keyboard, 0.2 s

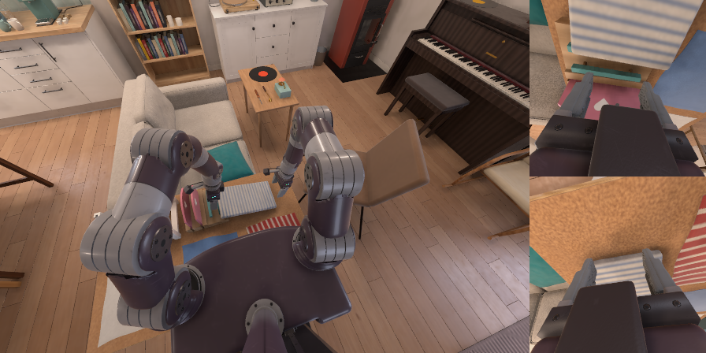R 64 803 423, -21 97 -8, 29 -1 -96, 72. L -232 738 333, -21 97 -8, 29 -1 -96, 72. Base. Camera 859, 0 85 52, 100 0 0

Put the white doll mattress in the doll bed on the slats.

R> a2 f6 s1 L> a1 f7
